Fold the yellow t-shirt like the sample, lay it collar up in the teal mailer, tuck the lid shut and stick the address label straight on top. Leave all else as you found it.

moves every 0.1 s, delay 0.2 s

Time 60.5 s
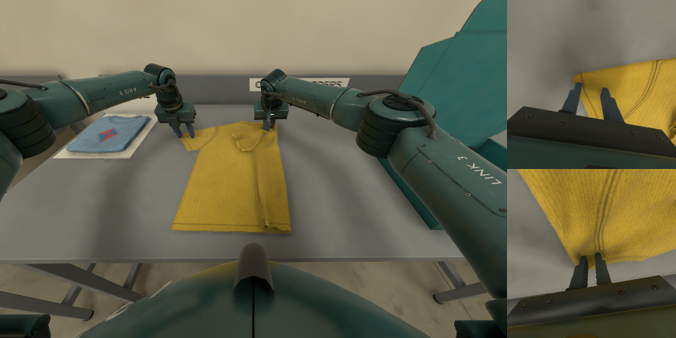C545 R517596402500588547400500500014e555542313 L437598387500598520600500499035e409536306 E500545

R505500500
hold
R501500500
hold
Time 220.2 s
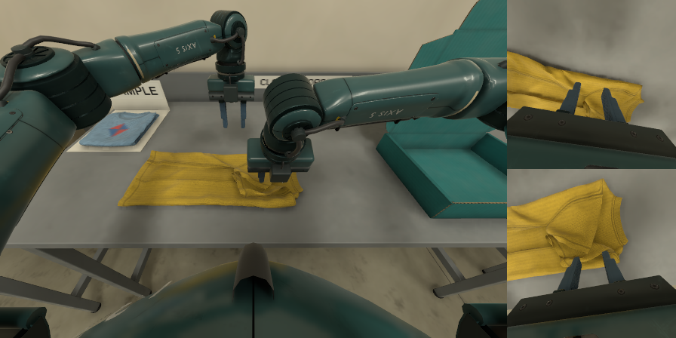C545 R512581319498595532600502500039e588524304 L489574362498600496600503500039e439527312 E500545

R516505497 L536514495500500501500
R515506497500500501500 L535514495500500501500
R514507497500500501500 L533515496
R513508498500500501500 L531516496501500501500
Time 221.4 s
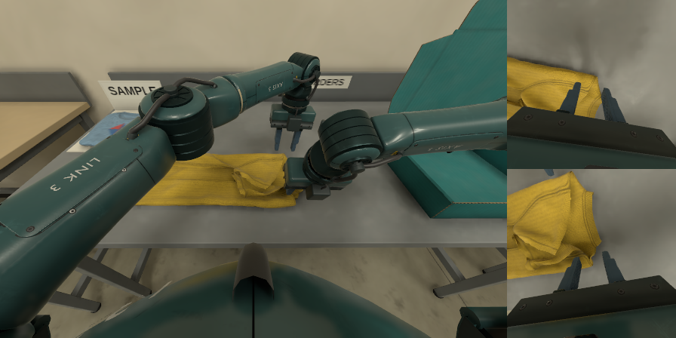C545 R527589316494594534600506500039e604531295 L524590357494600496600506500039e475537305 E500545

hold
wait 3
L499500501
hold
hold
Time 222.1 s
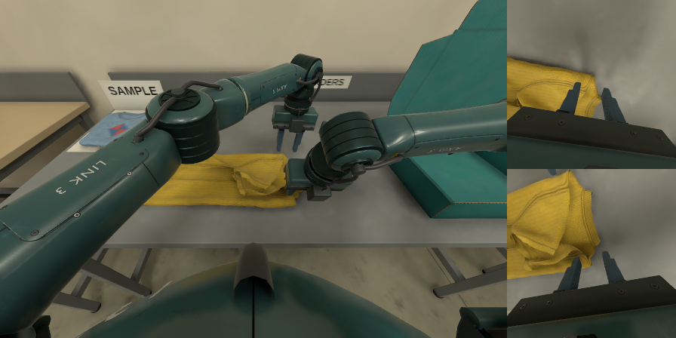C545 R527589316494594534600506500039e604531295 L525590357494600497600506500039e475537305 E500545

hold
R498502499500500500503 L499503500500500500503
R497505499500500500506 L498506501500500500506
R496509499 L497509501
R496511499 L498511501
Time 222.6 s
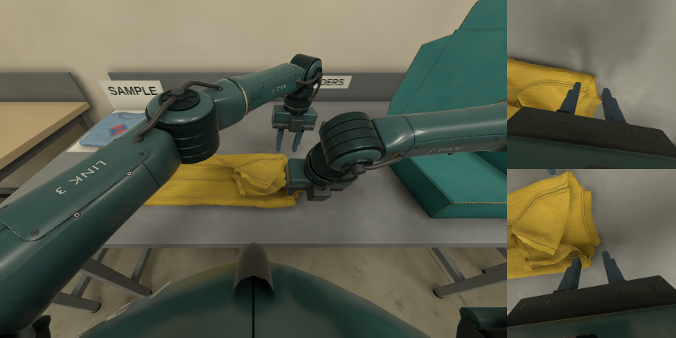C545 R527589316494594534600506500045e604531296 L524591358494600497600506500045e475537306 E500545

R497512498 L498512501
R499512499 L499512500
R500510500 L500510500
R500507500e498502501 L500508500
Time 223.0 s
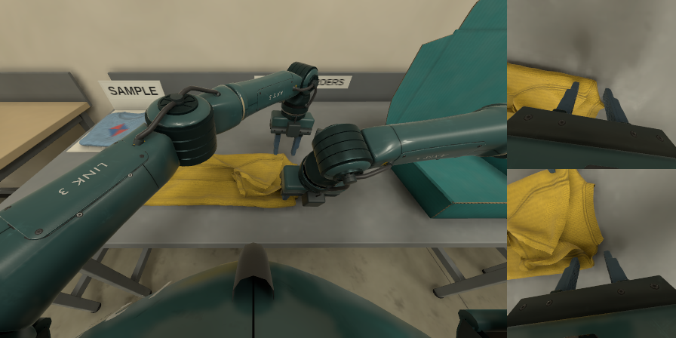C545 R526594315495594534600506500045e602534297 L523595358494600497600506500045e473539306 E500545

R500504500e500498500 L500505500
R500502500
hold
R500500500
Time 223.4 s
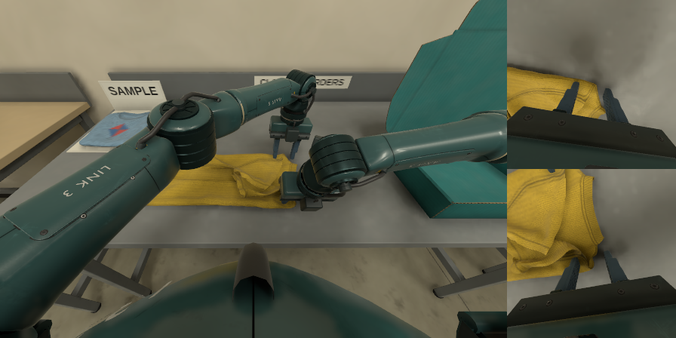C545 R526596316495594534600506500045e602534297 L523598358494600497600506500045e474540306 E500545

hold
R500501500
R500503500
hold
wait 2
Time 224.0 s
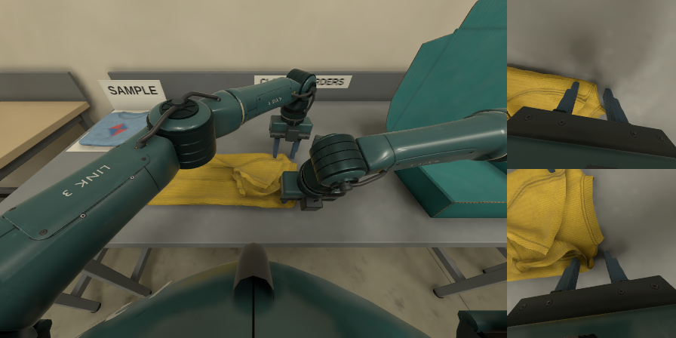C545 R526596316494594534600506500045e602534297 L523598358494600497600506500045e473540306 E500545

hold
R499502500 L499501501
R497502500500500500495 L497501501500500500495
R497502500 L496501500500500501500
R497502500499500501493 L496500500500500501492
R497502500 L497500500
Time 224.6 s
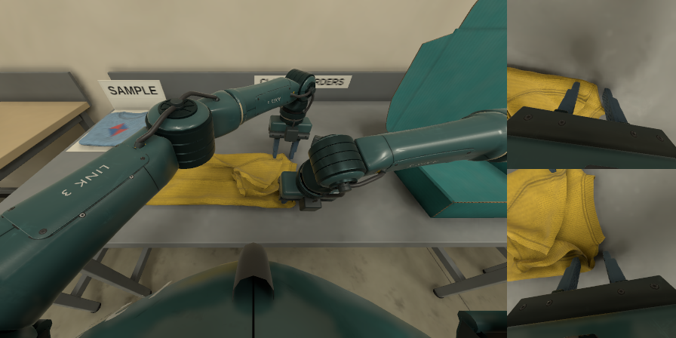C545 R525596316494594535600507499040e601534298 L522598358493600497600507500040e473540307 E500545

R497502500500500501494 L497501500499500501494
R496501500500500501500 L497501501500500502500
R497502500500500501494 L498501500500500502495
R496502500500500502500 L497500500
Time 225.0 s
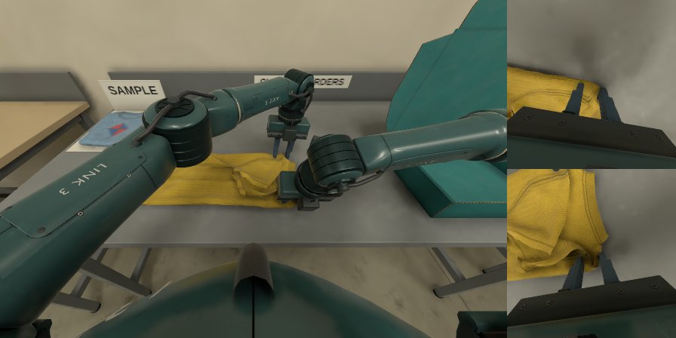C545 R524596316492594534600508499029e601534298 L521598358491600497600509500029e472540307 E500545

R497502500500500502494 L496500500500500502494
R497501500499500502500 L496500500
R497501499499500502495 L497500500500500502494
R496502500 L497501501500500502500
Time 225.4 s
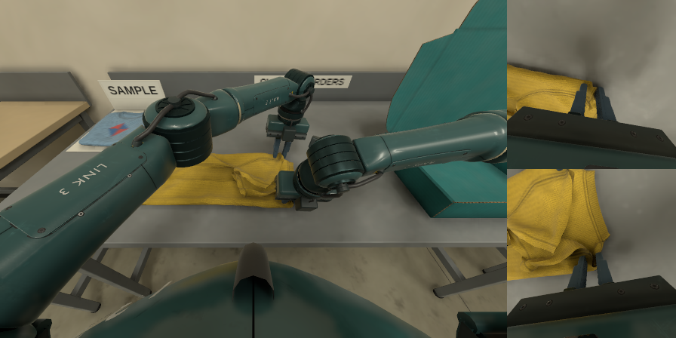C545 R522596316490593535599511499017e601535298 L519598358489599497599511500018e472540307 E500545

R497502500500499502497 L497501500500500502500
R498501500500500501493 L498501500
hold
R499502500500500500507
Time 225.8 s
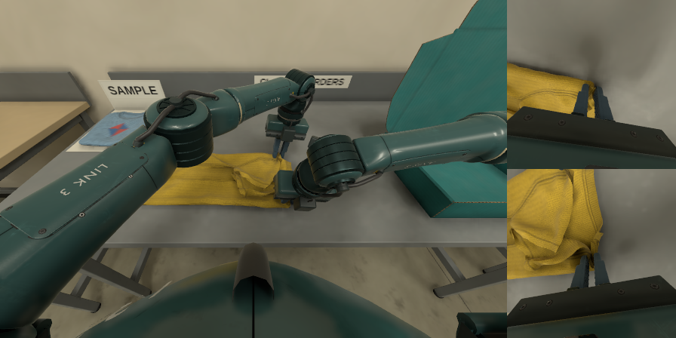C545 R521596316487593535599514499005e601535298 L518597358486599497599514500012e472540307 E500545

R500502500500499500503 L500501500500500500496
hold
R500501500499500500500
hold
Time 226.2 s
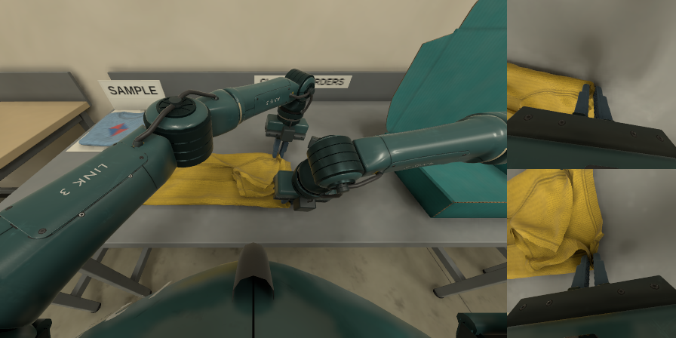C545 R521596316487593535599514500007e601536298 L518597358486599497599514500007e472540307 E500545

hold
hold
R500501500500500500495 L500501500500500500495
hold
hold
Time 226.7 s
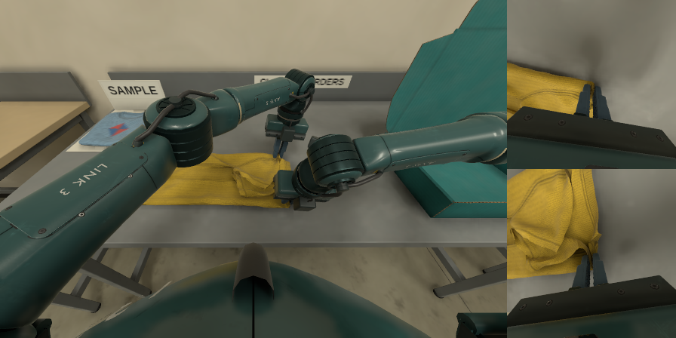C545 R521596316487593534599514500005e601536298 L518597358486599497599514500005e472540307 E500545

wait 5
R500499500500500497500 L500498501500500498500
R499495500500500494500 L499494501500500495500
R498492500500500492500 L497491501500500492500
R497490500500500491500 L497489500500500490500
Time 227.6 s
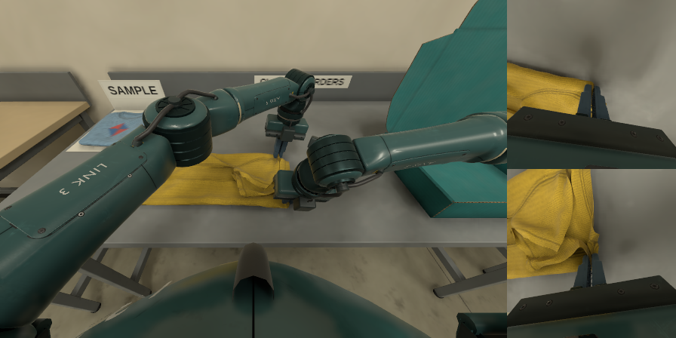C545 R521596316489593534599512500004e599534300 L518597358488599497599512500004e469539308 E500545

R497489500500501489500 L497488500499500489500
R496488499500501487500 L496487501499500488500
R495488500501500487500 L495488501500500487500
R495489500501500488500 L495488500500500487500
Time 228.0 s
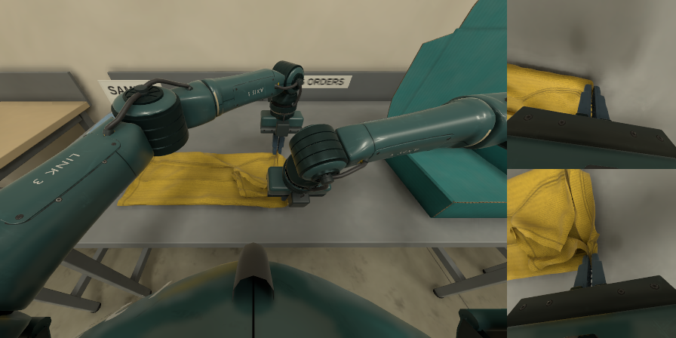C545 R520592315503594534600497499004e589529304 L517592358502600496600498500004e457537312 E500545

R495491500500500488500 L495490500500500488500
R495492500500500489500 L495492500500500489500
R496493500500500491500 L495494500500500491500
R497495499500500493500e482489502 L496495500500500493500
